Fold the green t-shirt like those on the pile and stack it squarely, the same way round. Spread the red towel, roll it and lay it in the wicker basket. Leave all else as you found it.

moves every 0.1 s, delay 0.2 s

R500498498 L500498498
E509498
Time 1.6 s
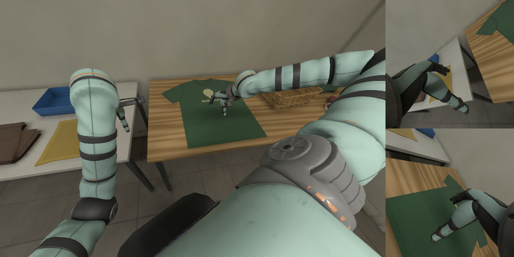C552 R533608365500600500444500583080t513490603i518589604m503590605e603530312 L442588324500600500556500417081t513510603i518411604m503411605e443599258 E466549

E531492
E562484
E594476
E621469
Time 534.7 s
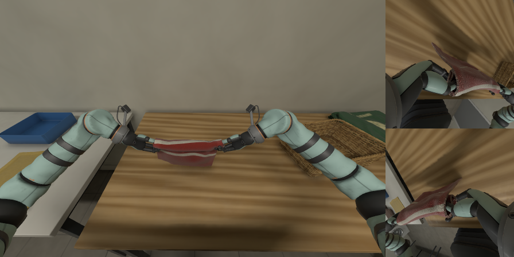C540 R524589327403507477501597525000t530551599i516558604m504530600e610584275 L471589327597506479501403475000t524465603i517452606m505458603e390587271 E500530

R501510504518499499500 L500510504517501501500
R501512509518499499500 L500512509517502501500
R500514512517499499500 L500514512518502501500
R500515514517499499500 L499515514517501501500
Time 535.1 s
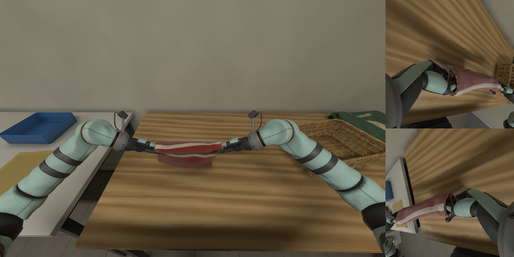C540 R524593328403514478501586551000t530552598i516558604m504530600e613587271 L471593328597513479501413450000t524465603i517452606m505459603e389592266 E500530

R500515514516499499500 L499515515516501502500
R500515515515499498500 L500516515515501502500i499527486
R501516515514499498500 L500516515514501502500
R501516515513499499500t488518488 L500516515513501502500
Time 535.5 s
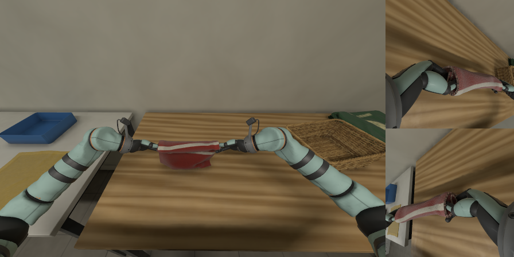C540 R524601335404520480500571571000t530552598i515558604m504529600e611592269 L471601334596520481501429430000t525465603i517452606m505459603e391596265 E500530

R500515515513499498500 L500516515513501502500
R500515516514499498500 L500515515513501502500
R500516516514500498500 L500515515513501502500
R500516515513500498500 L500516515513500502500t493471483m500506496e514513501
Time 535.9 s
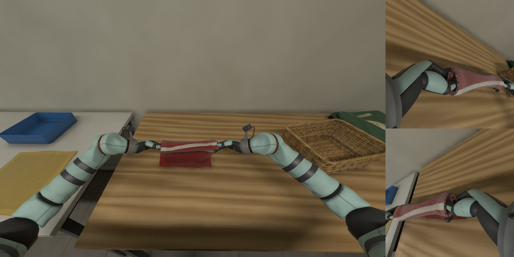C540 R524609342405527482500555583000t531552598i515558604m504529599e608596269 L471609342595527484501445417000t525464603i517452606m505460603e394600264 E500530

R500516513513500498500 L499516514513500502500
R500517513513500498500 L500517513513500502500
R500518512512500498500e485514499 L500518512512500502500
R500518512512500498500 L500519512512500502500
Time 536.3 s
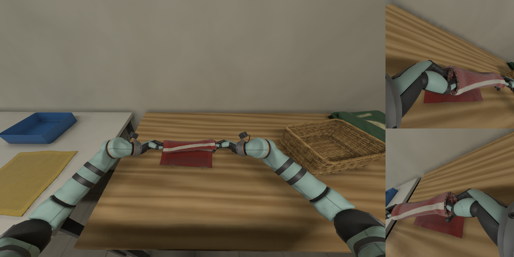C540 R524617349406533487500537593000t531553597i515558604m504529599e603600269 L471617349594532488501462407000t526464602i517452606m506460603e399605264 E500530

R500518512512500498500 L500518512512500502500
R500516511511500499500t487517489 L500516511510500502500
R500513509509500499500 L500513509509500502500
R500509506507501499500 L500509506507500502500
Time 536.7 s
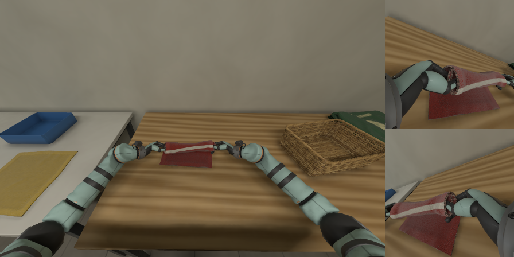C540 R523626356407537492500520598000t531553597i515558604m504529599e597606269 L471626355593536494502479402000t527464602i517452606m506460603e405609265 E500530

R500504503505501499500 L499504503504500501500
R500500500 L500500500
L500499499
hold
